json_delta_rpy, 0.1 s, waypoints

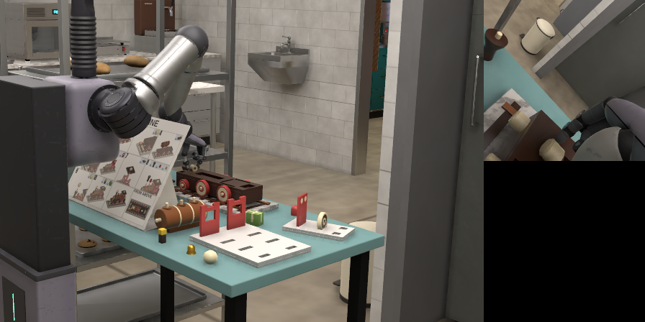R 464 80 91, 0 2 -100, 100 -3 0, 14, tips 13 20 104, 13 58 105, 5 37 62, -8 34 55. Base. Camera -897 -1678 615, 65 73 -22, 75 -66 2

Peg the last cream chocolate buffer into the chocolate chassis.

{"arm": {"position": {"x": 0.1, "y": 0.2, "z": -3.7}, "rotation": {"roll": 0.7, "pitch": 0.1, "yaw": -0.2}, "grip": 0.20, "thumb": {"thumb_x": -0.2, "thumb_y": -0.6, "thumb_z": 0.2}, "index": {"index_x": -0.9, "index_y": 1.7, "index_z": 0.4}, "middle": {"middle_x": -0.1, "middle_y": 0.1, "middle_z": 0.2}, "ring": {"ring_x": 0.0, "ring_y": 0.0, "ring_z": 1.3}}, "base": {"forward": 0.2, "left": 0.1, "turn_left": 0.0}}
